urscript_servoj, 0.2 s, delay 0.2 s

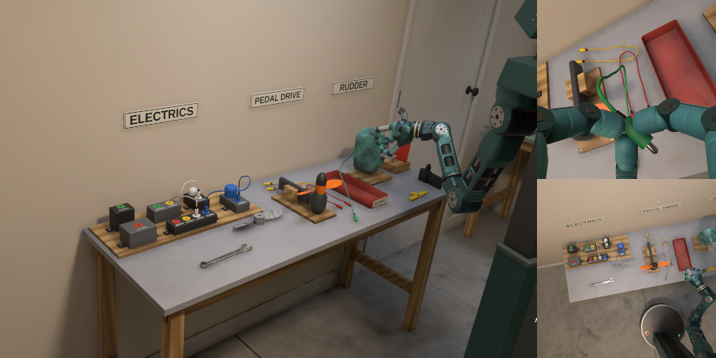R joints 14 15 118 59 -67 119, 597 22 1086, 71 25 -66, -37 -66 -65, 10, tips 0 -11 136, 13 7 137, -12 7 137. Torso joints 728. Base. Camera -918 1329 1773, 80 -44 -41, -45 -89 9
servoj([0.2449, 0.2547, 2.0569, 1.0258, -1.1638, 2.0706])
rq_move(238)
set_thumb([0.000, -0.011, 0.136])
set_index([0.013, 0.007, 0.137])
set_middle([-0.012, 0.007, 0.137])
set_torso([0.728])
set_base([0.000, 0.000, 0.0000])

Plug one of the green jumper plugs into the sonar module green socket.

servoj([0.2675, 0.4901, 2.1637, 1.0550, -1.4731, 2.0750])
rq_move(255)
set_thumb([0.000, -0.006, 0.132])
set_index([0.000, 0.001, 0.128])
set_middle([0.001, 0.002, 0.128])
